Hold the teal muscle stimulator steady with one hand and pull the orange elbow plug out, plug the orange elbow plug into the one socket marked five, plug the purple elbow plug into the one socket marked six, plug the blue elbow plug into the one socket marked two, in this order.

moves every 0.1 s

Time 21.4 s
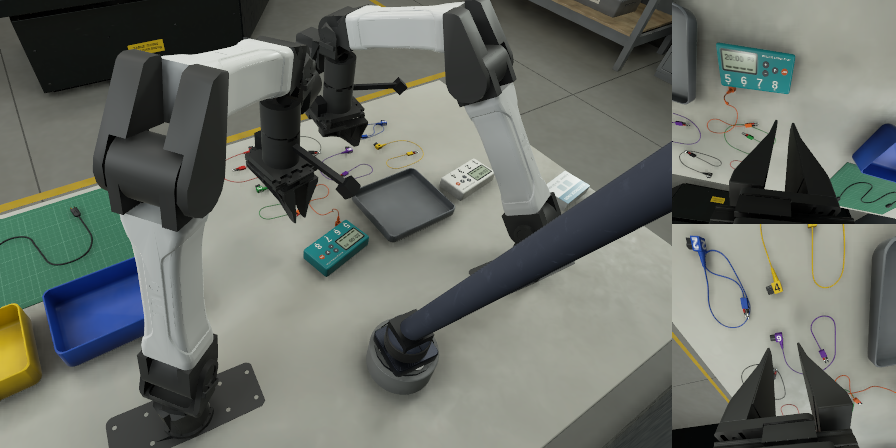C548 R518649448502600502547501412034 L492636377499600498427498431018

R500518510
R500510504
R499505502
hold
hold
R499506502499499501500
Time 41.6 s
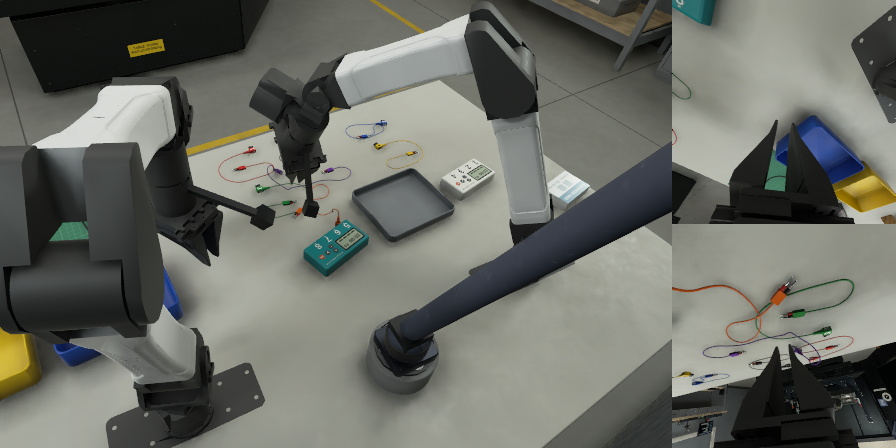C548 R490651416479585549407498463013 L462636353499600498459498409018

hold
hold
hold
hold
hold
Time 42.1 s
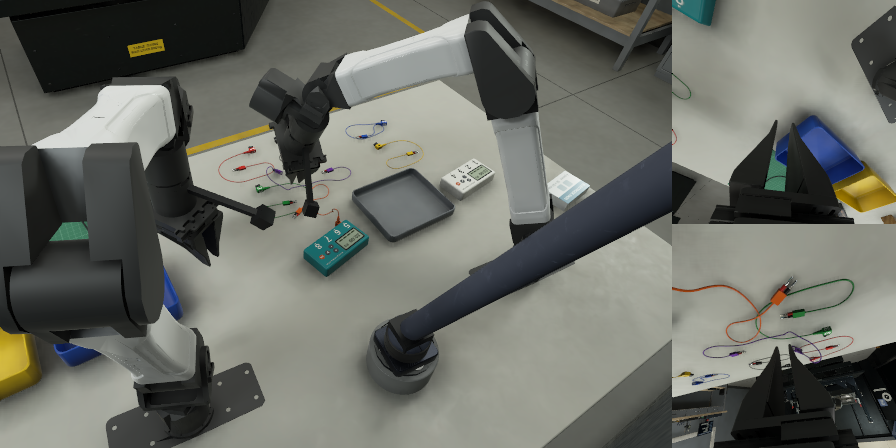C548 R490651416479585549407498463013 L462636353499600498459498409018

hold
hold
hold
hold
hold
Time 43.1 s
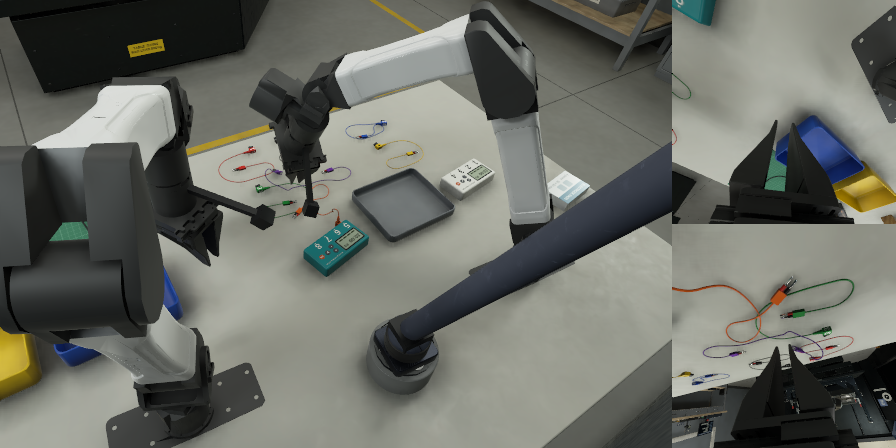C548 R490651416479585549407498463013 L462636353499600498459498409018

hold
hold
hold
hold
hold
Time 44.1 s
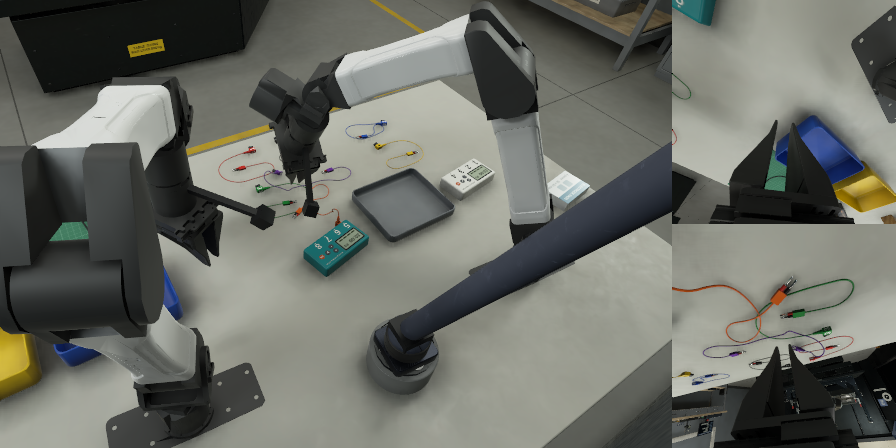C548 R490651416479585549407498463013 L462636353499600498459498409018

hold
hold
hold
hold
hold
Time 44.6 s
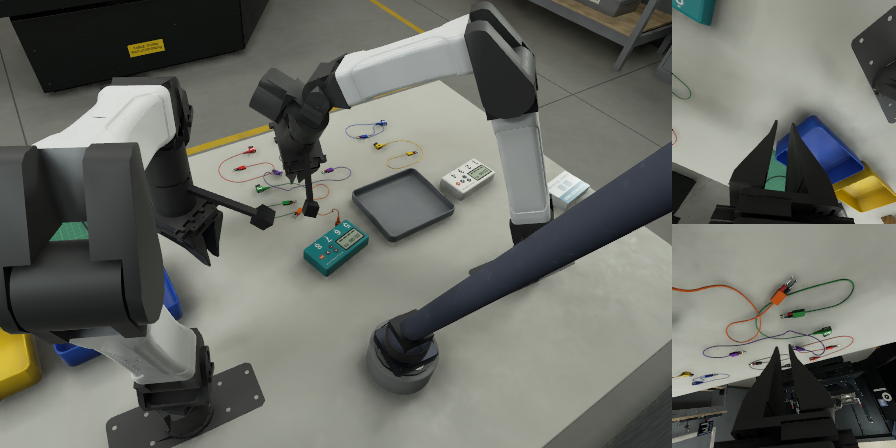C548 R490651416479585549407498463013 L462636353499600498459498409018

hold
hold
hold
hold
hold
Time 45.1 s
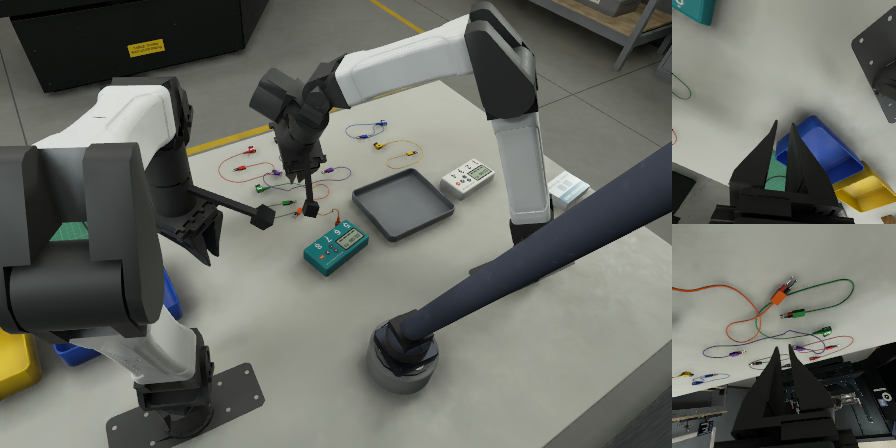C548 R490651416479585549407498463013 L462636353499600498459498409018

hold
hold
hold
hold
hold
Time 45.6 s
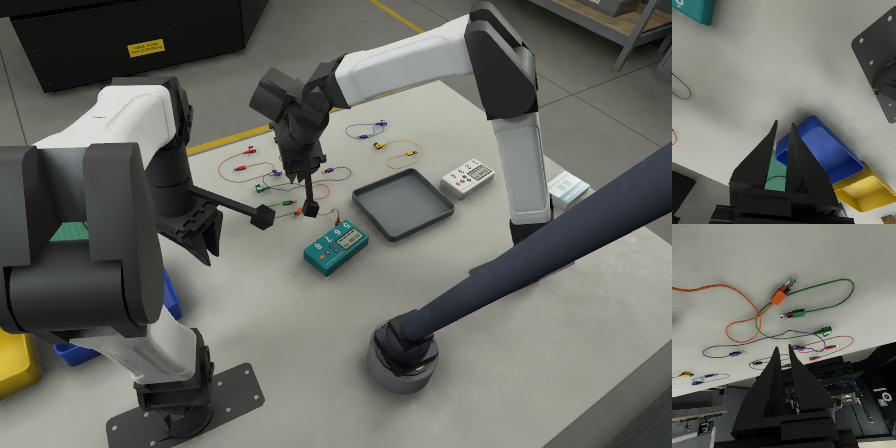C548 R490651416479585549407498463013 L462636353499600498459498409018

hold
hold
hold
L500500498
hold
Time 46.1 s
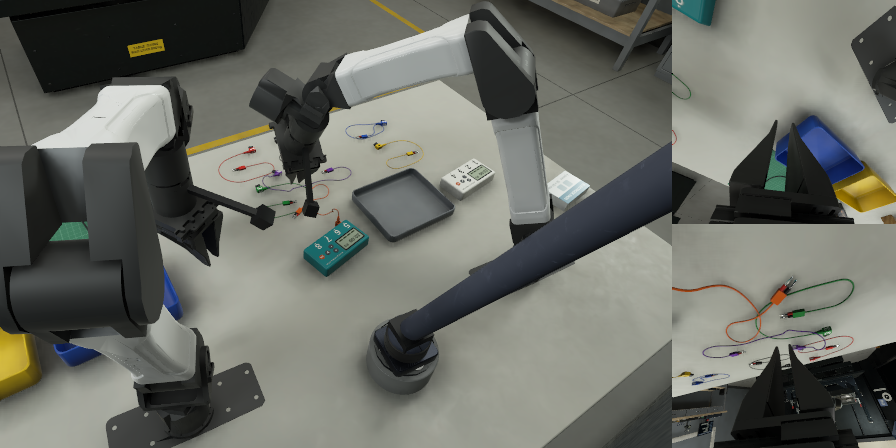C548 R490651416479585549407498463013 L462636353499600498459498409018

hold
hold
hold
hold
hold
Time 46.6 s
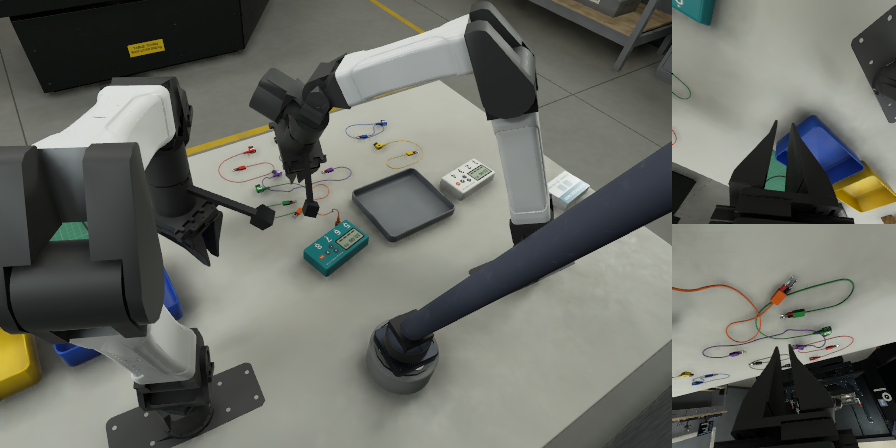C548 R490651416479585549407498463013 L462636353499600498459498409018

hold
hold
hold
hold
hold
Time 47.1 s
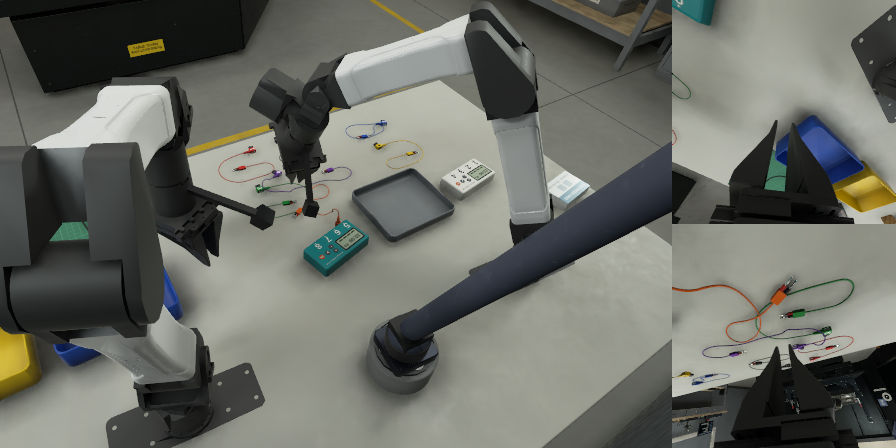C548 R490651416479585549407498463013 L462636353499600498459498409018

hold
hold
hold
R500499500 L501500500499501500503
R501486502500500500500 L502500512500504499500
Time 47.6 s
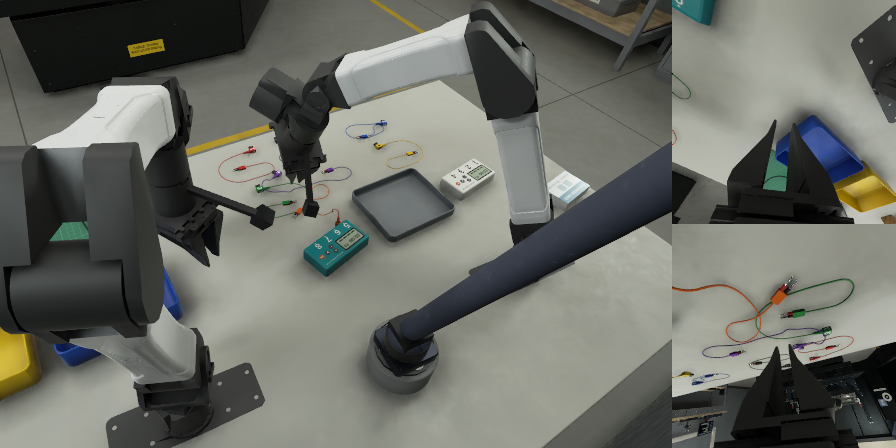C548 R490650416479585549407498463013 L462636353499600498459498409020

R505472506 L504499528502510499500
R517464516500503501500 L508500545504524499500
R531462528500508501500 L511502555505537498500
R543465537500513501500 L513504562505546498500
R550470538500516500500 L513506564505550499500
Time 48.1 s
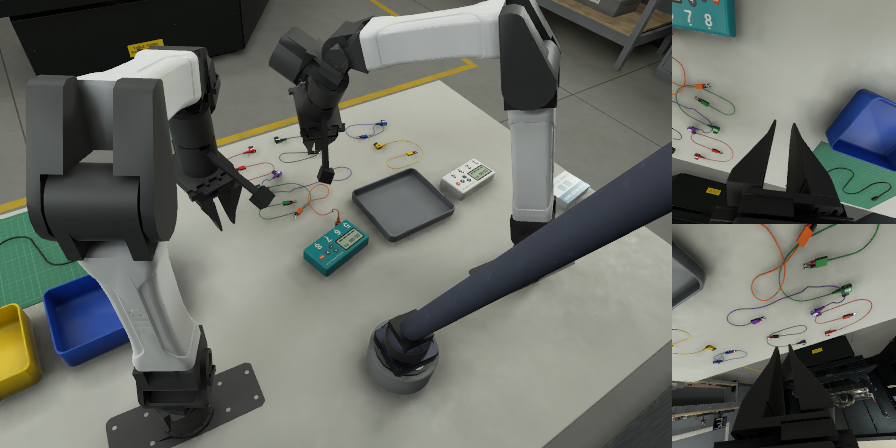C548 R498638424483585550405499470013 L465636371501600502428503430021

R555474535500518500500 L514507562506552499500
R559477531500519499500 L514509559506552499500
R562480526500520499500 L516511558506551500500
R560484522500519500500 L517514557507549501500
R551487516500515500500 L518517552506545501500
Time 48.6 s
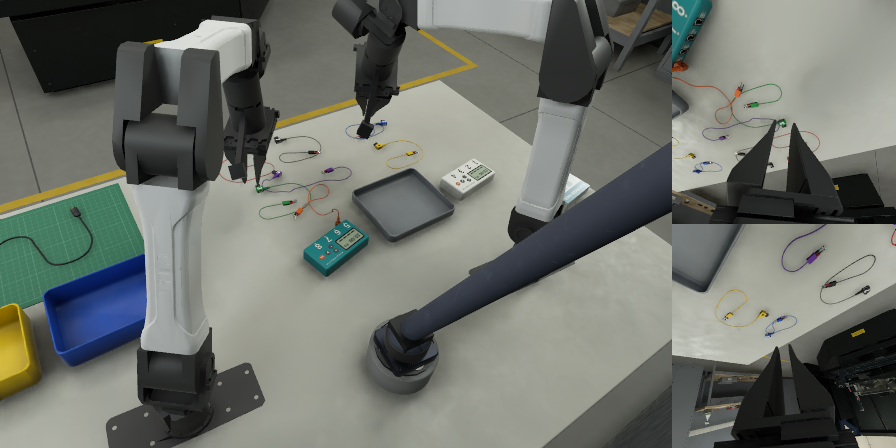C548 R527626442501585553400498504013 L472640403507599510402505518021

R540489511500511500500 L517518546505539500500
R528493506499507500500 L515519537504529500500
R519496502 L511520526503519500500
L507519515501510500500
R505499499 L504516509
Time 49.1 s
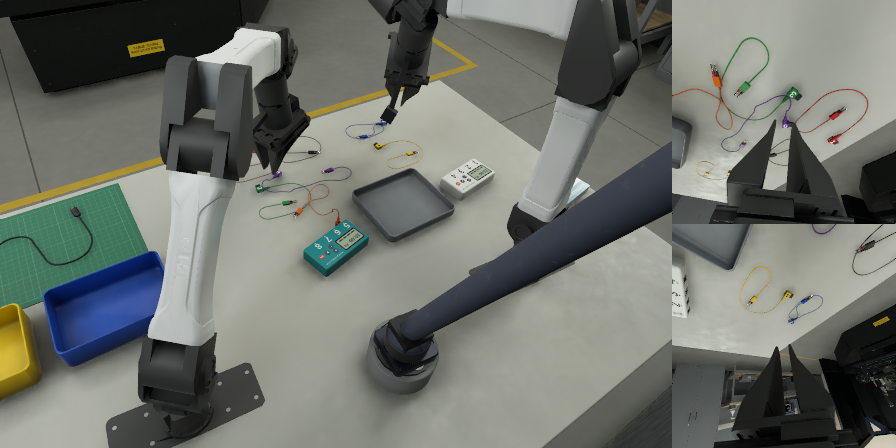C548 R539623446506585553401498514013 L477648419511599513418502558021

L503510505
hold
hold
L502502501500500500500
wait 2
L500500501502499498500
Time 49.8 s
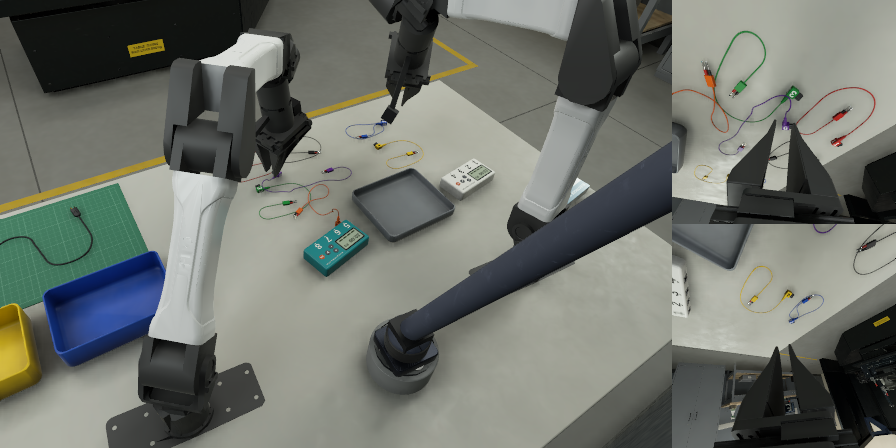C548 R539623446506585553401498515013 L477651420511599513419501559021

L500499500504499496500
L501499499507499495500
L501498501509498494500
L500497503511497492500
L500497504512497491500
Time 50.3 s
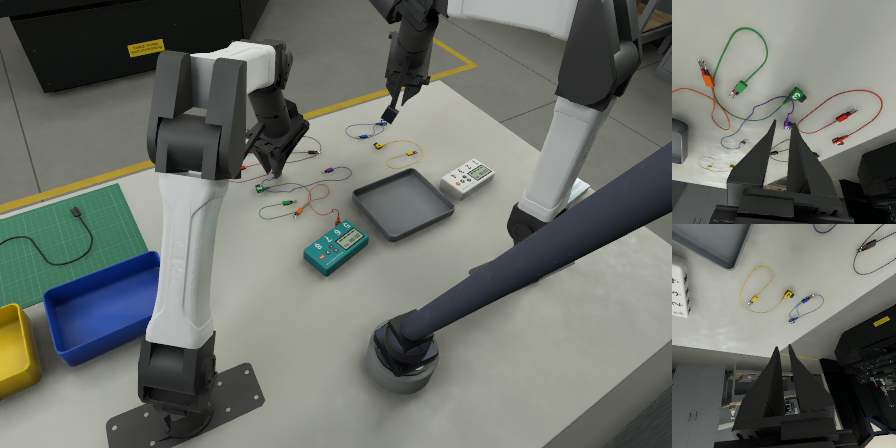C548 R539623446506585553401498515013 L477651421519595524418502557021

L500499503512497491500
L501500502512497491500
L501501502512497491500
L501501502512498491500
L501501502512498492500
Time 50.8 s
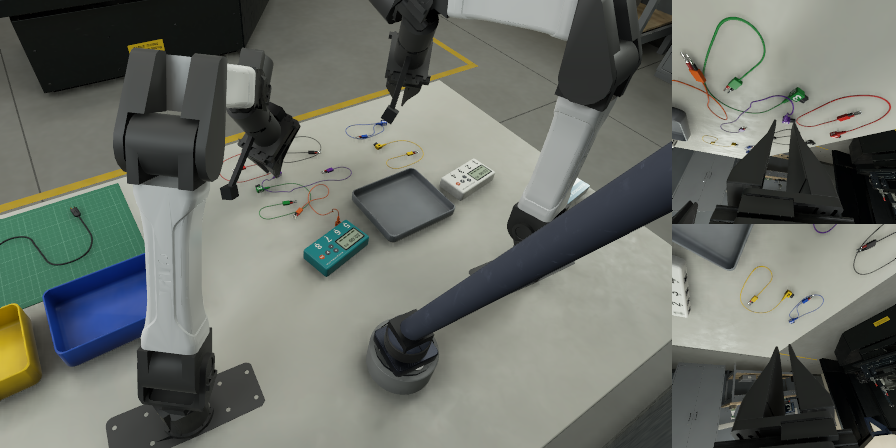C548 R539623446506585553401498515013 L478652422530585543416503554021

L501501502511498493500
L501502501508498494500
L501503501506499495500
L500506499503499497500
L500507498500499499500
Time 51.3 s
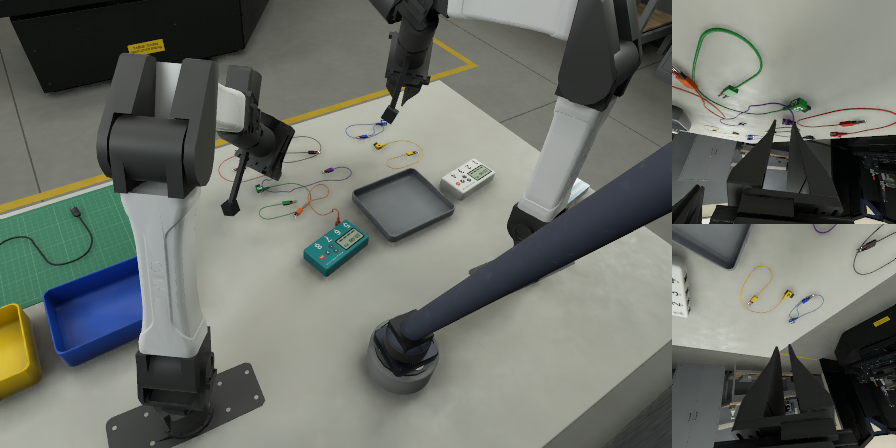C548 R539623446506585553401498515013 L478655423536576554415503552021

L500504499
hold
hold
L501504501500498500500
L501505502500496501500
L500506503500495501500
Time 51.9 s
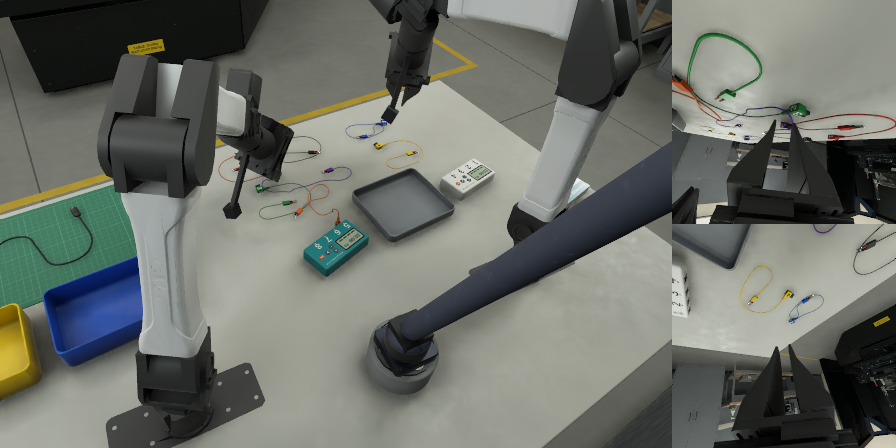C548 R539623446506585553401498515013 L478656423533576555413503549021

L502506503500496501500
L502505503500497500500
L501504502500498500500
hold
L500503500
hold
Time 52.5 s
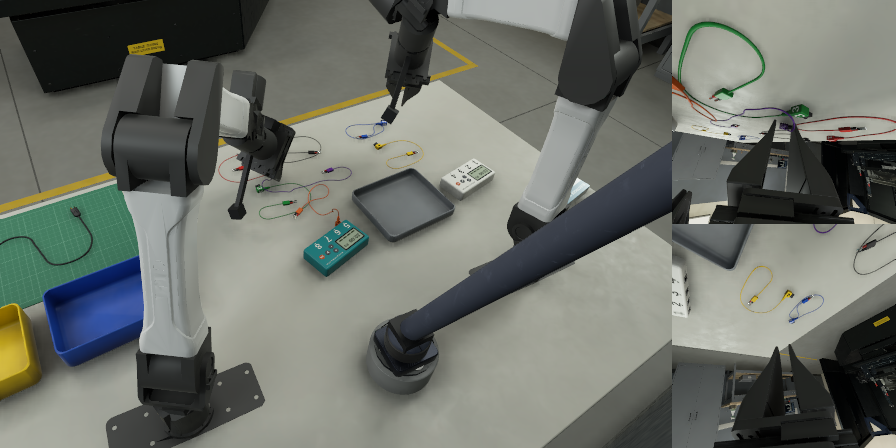C548 R539623446506585553401498515013 L479657424531576557411502546021

L500503499500499501479
hold
hold
L500502500499500500500
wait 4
L504487496499498499500
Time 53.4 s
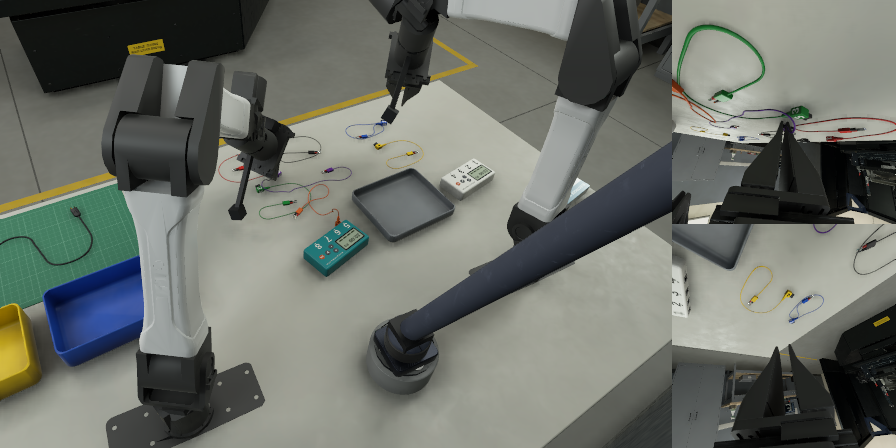C548 R539623446506585553401498515013 L478657424531576557411502545004

L508472491497495496500
L513466482488484486500
L517469476479471477500
L521476471472462471500
L520481470469459471500
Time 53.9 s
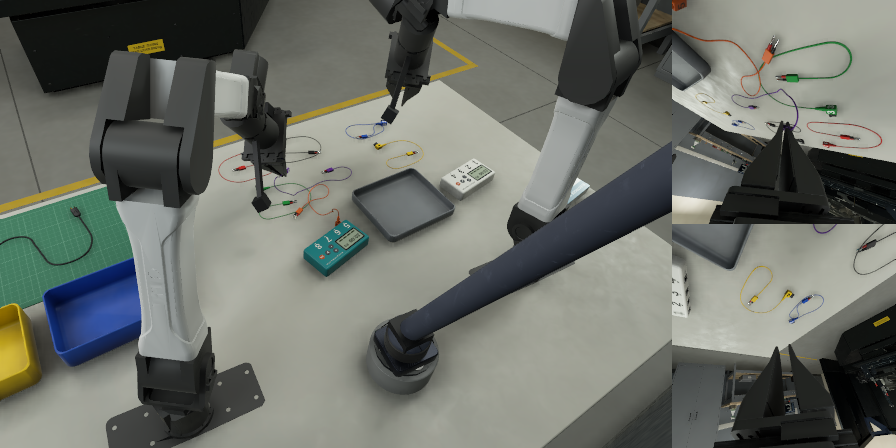C548 R539623446506585553401498515013 L485646415534581548406534508004

L517486470466457473500
L514488470465456475500
L513489472465455477500
L513489473465454479500
L513492473464454482500
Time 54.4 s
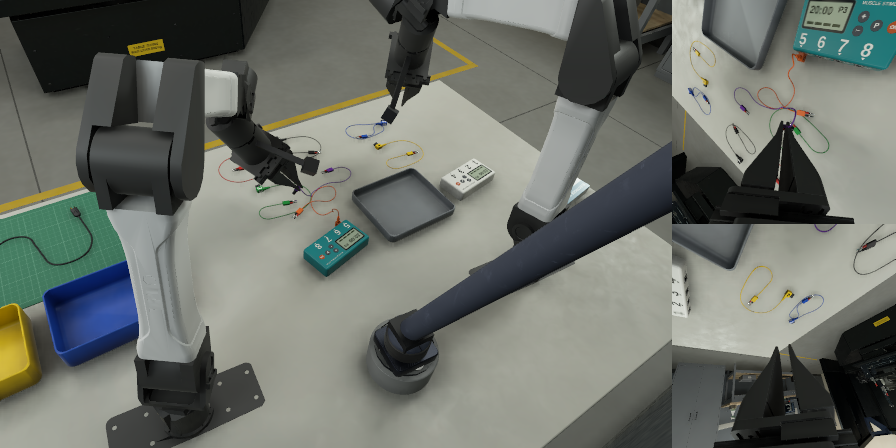C548 R539623446506585553401498515013 L492642401542587526454546424004

L513496472464455484500
L511501473463455487500
L509506476466459489500
L503518492478474494500
L497527507491489497500
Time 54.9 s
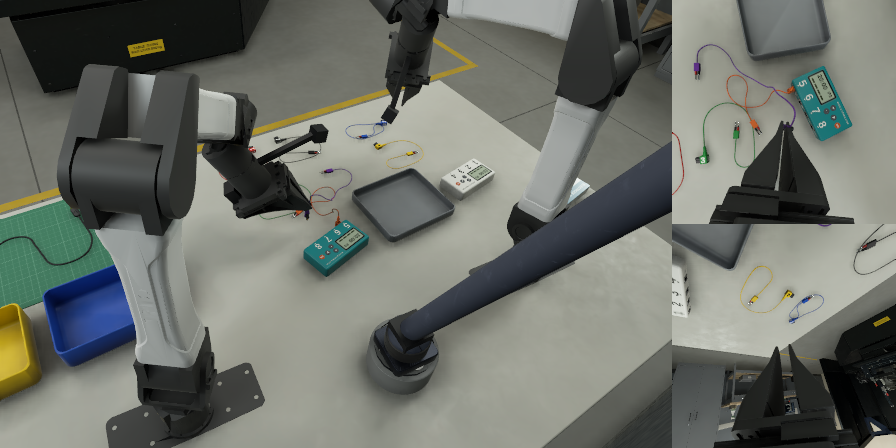C548 R539623446506585553401498515013 L497644390548587509522498402004

L497524514
L497515511
L499507506
hold
hold
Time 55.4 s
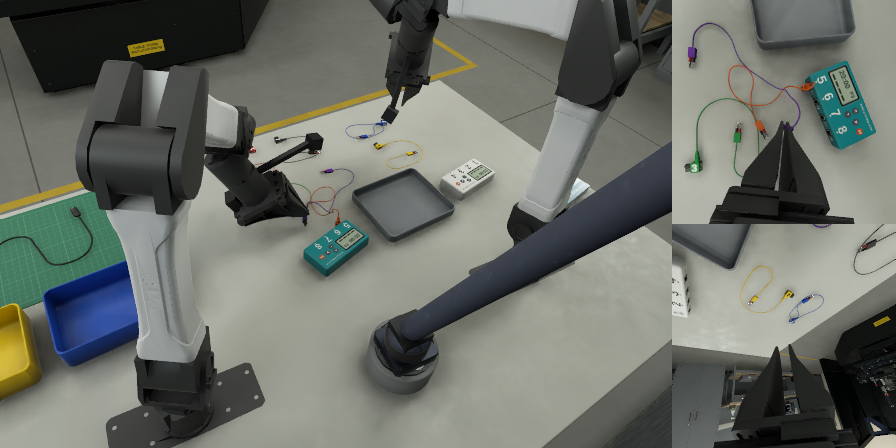C548 R539623446506585553401498515013 L496651394549587508524496403004

hold
L500503502
L501507500500500500500
L501509499
L499510499
L500510499
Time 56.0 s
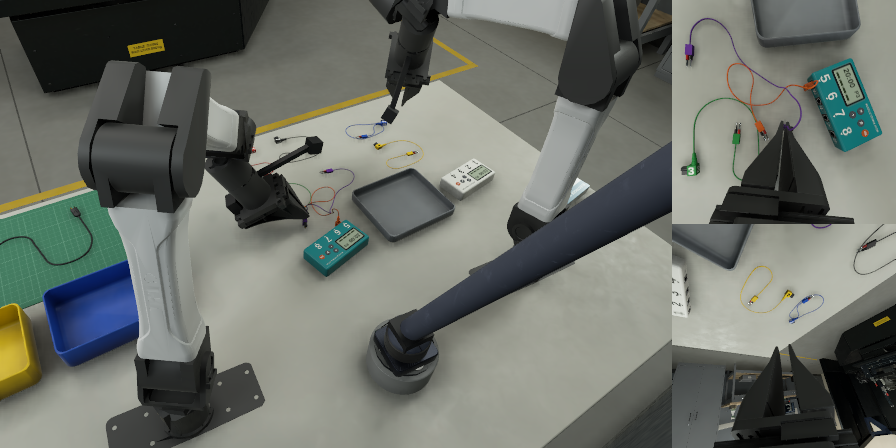C548 R539623446506585553401498515013 L496653394549587509524496403004

L501510498499500501500
L499511498
L499511498499500501500
hold
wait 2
L499507499499500499500
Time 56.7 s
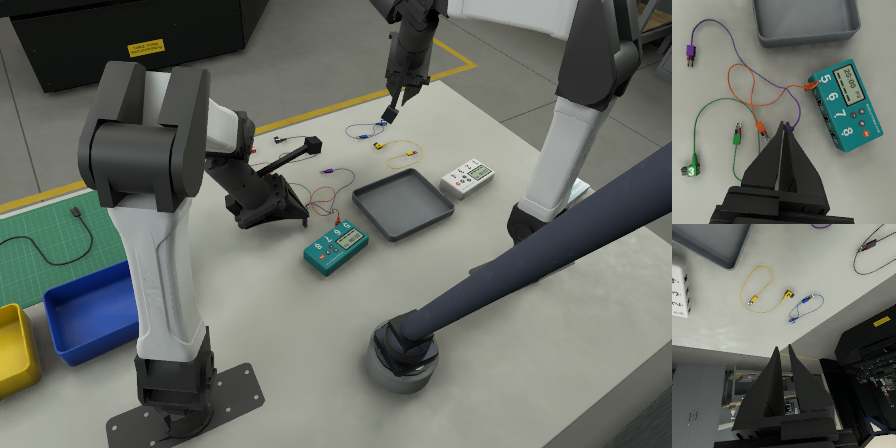C548 R539623446506585553401498515013 L496653394550586509524497403004

L499504499500500496500
L500504499501500493500
L498505499501500492500
L498504500501500492500
L498503500501500493500
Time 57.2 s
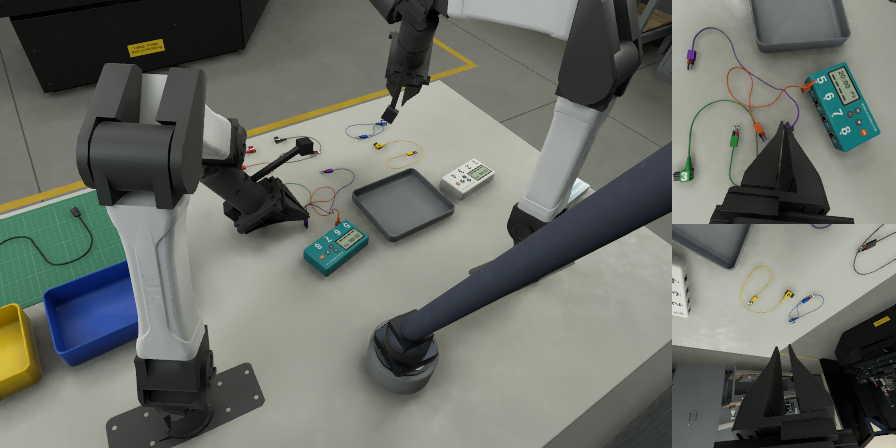C548 R539623446506585553401498515013 L496653394559580511523496403004

L498503500501500494500
L498503500501500495500
L499503500501499496500
L499504500
L499504500500500499500
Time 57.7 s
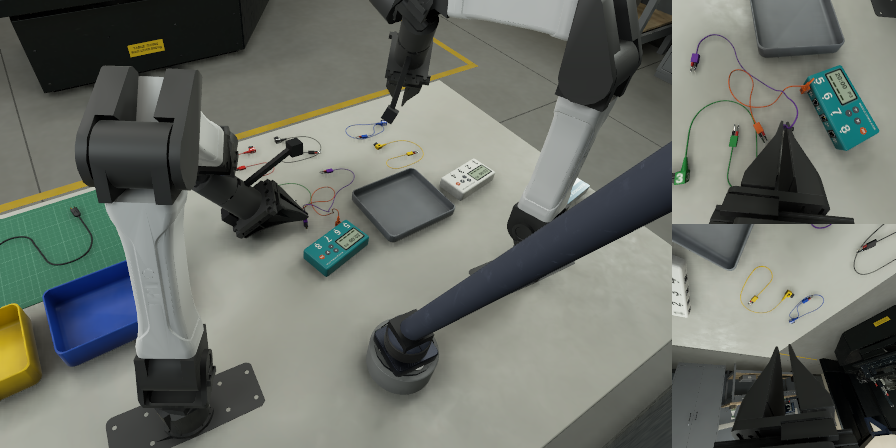C548 R539623446506585553401498515013 L495653394565575513524496403004

hold
hold
L500500500
L500497501500500500514
hold
L500498502501500500500
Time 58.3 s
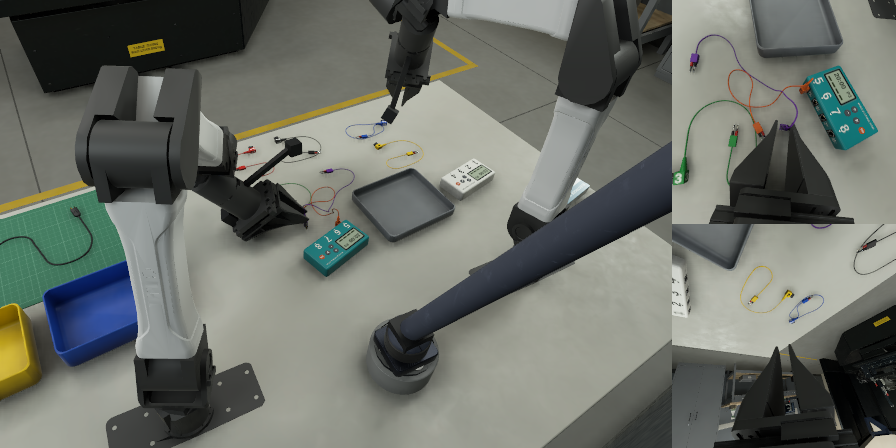C548 R539623446506585553401498515013 L495653394566574512524495403018

hold
L498496501
L490489499
L482482493502502501500
L477481479507513508500
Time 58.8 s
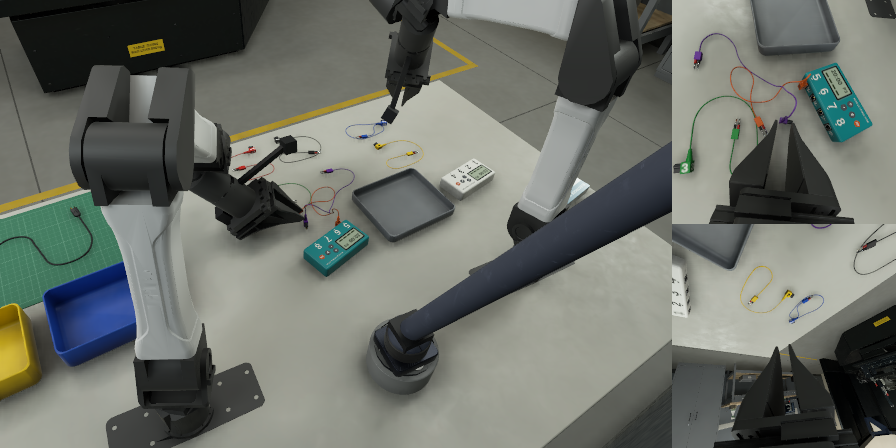C548 R539623446506585553401498515013 L492650393565575512523496403018

L479484466511528516500
L486490469514542522500
L493495481514551524524
L499497497513555523500
L505499508510555521500
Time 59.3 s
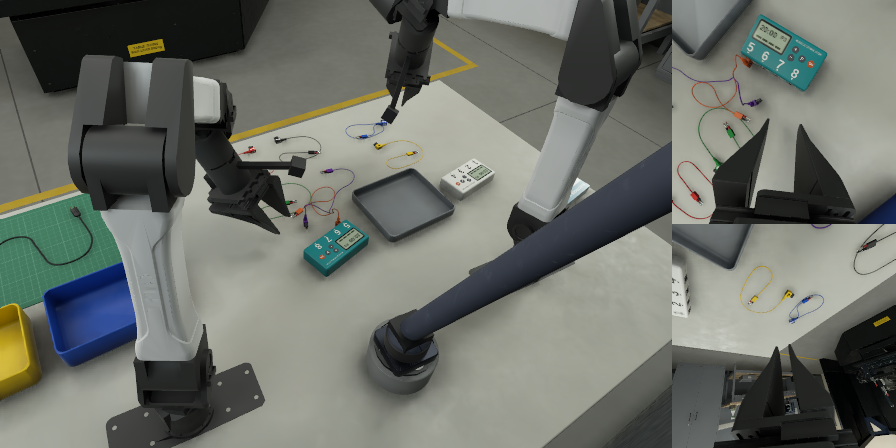C548 R539623446506585553401498515013 L486646382538592493453513413042

L508501517507549518500
L511502521504543515500
L512503524501535512500
L513505524500529509500
L512505520500521507500
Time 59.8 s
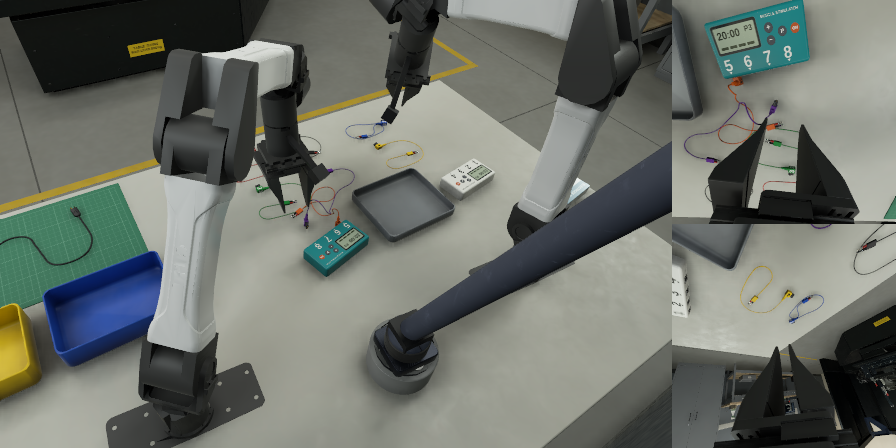C548 R539623446506585553401498515013 L491646392508599485408502460042

L509505515500514505500
L507505510500507503500
L507507507
hold
hold
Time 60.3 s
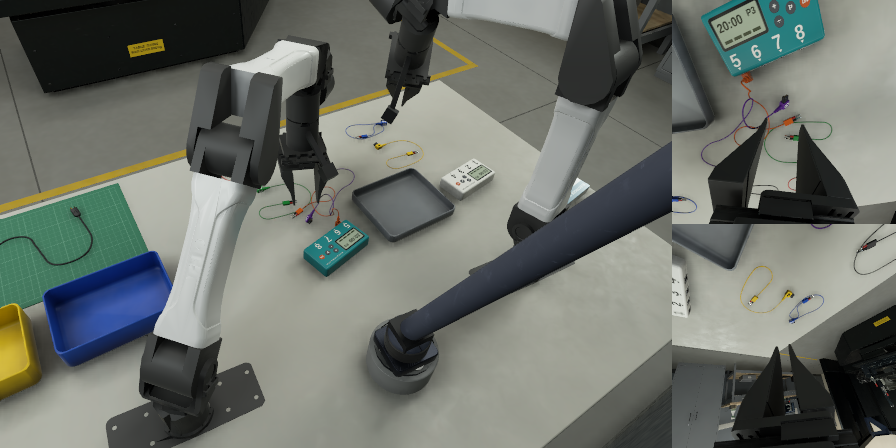C548 R539623446506585553401498515013 L495648398500599485403497476042

hold
hold
L504505499501502499500
L507508497501503498500
L506512494
